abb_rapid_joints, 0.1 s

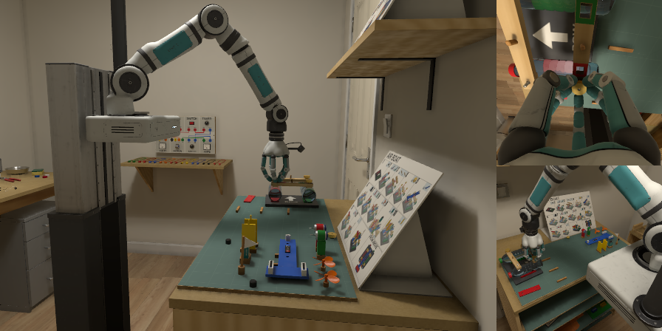R joints -27 45 101 0 34 164, 539 249 981, 0 0 -100, -73 -68 0, 23, tips 0 -18 146, 19 -3 146, 14 13 146, -13 16 147, -17 -10 147. Torso joints 861. Base. Camera 601 -1149 1245, -12 98 -15, 99 12 1
MoveAbsJ [-27.4,45.4,100.6,0.0,33.8,164.4], vmax, fine, tool0;
g_MoveTo 23.1;
Set_thumb [0.0,-18.4,146.4];
Set_index [18.6,-3.1,145.7];
Set_middle [14.2,13.4,146.3];
Set_ring [-13.0,16.0,147.1];
Set_little [-16.9,-9.7,146.7];
Set_torso [860.7];
Set_base [0.0,0.0,0.0];

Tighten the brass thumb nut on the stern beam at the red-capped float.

MoveAbsJ [-27.4,45.5,100.7,0.0,33.8,164.2], vmax, fine, tool0;
g_MoveTo 34.1;
Set_thumb [0.0,-26.4,146.4];
Set_index [25.6,-6.1,145.7];
Set_middle [16.2,21.4,146.3];
Set_ring [-17.0,21.0,147.1];
Set_little [-24.9,-10.7,146.7];
Set_base [0.0,-0.1,0.0];
